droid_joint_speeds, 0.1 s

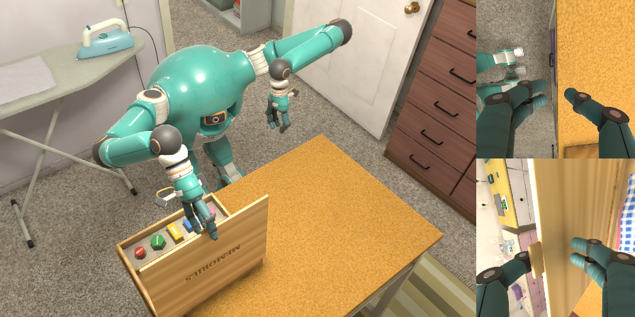R joints 123 78 -51 72 -103 87 22, 690 -373 329, 68 0 -73, -73 0 -68, 37, tips 0 -27 145, 12 28 146, -12 27 146. L joints 147 73 -86 132 -63 84 84, 362 120 145, 10 -1 -100, 99 -7 10, 22, tips 0 20 145, 12 -19 147, -12 -19 147. Torso joints 361. Base. Camera 1139 -604 1136, -55 39 -74, 58 82 0

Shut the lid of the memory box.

[-0.16, 0.47, 0.21, 0.67, 0.40, 0.21, 0.31, 0.79, 0.000, 0.017, -0.008, 0.000, -0.021, -0.003, 0.000, -0.015, -0.003, 0.00, 0.00, 0.00, -0.01, 0.00, 0.00, -0.01, 0.82, 0.000, 0.000, 0.000, 0.000, 0.000, 0.000, 0.000, 0.000, 0.000, -0.001, 0.000, 0.000, 0.00]
